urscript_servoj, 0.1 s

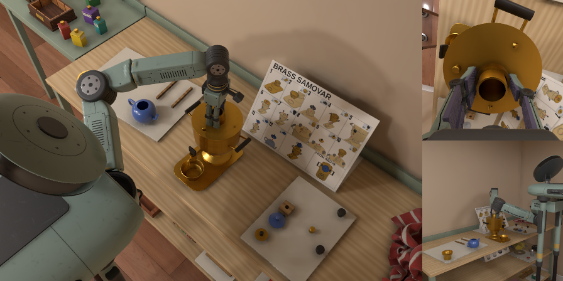R joints -62 110 75 103 67 99 27, 683 48 223, 0 0 -100, 96 29 0, 54. Torso joints 605. Base. Camera 30 -544 1311, 42 40 -81, 68 -73 -1
servoj([-1.0813, 1.9241, 1.3036, 1.8010, 1.1617, 1.7322, 0.4742])
rq_move(140)
set_torso([0.605])
set_base([0.000, 0.000, 0.0000])

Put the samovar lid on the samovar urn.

servoj([-1.0814, 1.9243, 1.3030, 1.8036, 1.1608, 1.7318, 0.4717])
rq_move(114)
set_base([0.000, 0.000, 0.0001])
